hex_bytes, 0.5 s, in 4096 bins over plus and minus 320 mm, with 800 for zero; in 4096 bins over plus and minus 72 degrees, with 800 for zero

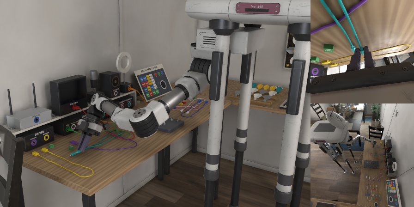R -321 633 1338, -33 83 -46, 80 0 -59, 11. Base. Camera 665, 0 30 95, 100 -1 0

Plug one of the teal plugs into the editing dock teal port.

8E97EC4DF9548039D3FFF800800800
